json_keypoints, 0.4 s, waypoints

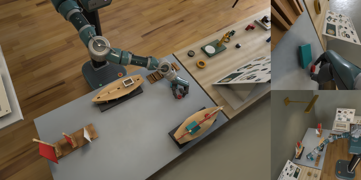R 729 163 14, 59 -24 -77, 38 93 0, 16, tips 15 25 124, 15 68 126, 6 43 74, -10 40 66, -21 39 60. Base. Camera 874 -294 825, -34 29 -89, 55 83 6
{"arm": {"points": [657.4, 192.2, 105.5, 722.0, 146.5, 13.5, 735.5, 179.3, 13.5], "thumb": [14.6, 25.1, 124.3], "index": [15.1, 68.2, 125.6], "middle": [6.4, 43.1, 73.9], "ring": [-9.7, 40.1, 66.1], "little": [-21.2, 39.0, 59.6]}, "base": [0.0, 0.0, 0.000]}

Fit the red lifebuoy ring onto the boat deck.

{"arm": {"points": [657.8, 191.7, 104.9, 724.0, 150.2, 12.9, 734.0, 174.6, 12.9], "thumb": [14.6, 30.4, 124.4], "index": [15.0, 61.7, 125.7], "middle": [6.4, 43.2, 73.9], "ring": [-9.8, 40.2, 65.5], "little": [-20.6, 39.1, 59.9]}, "base": [0.0, 0.1, 0.000]}
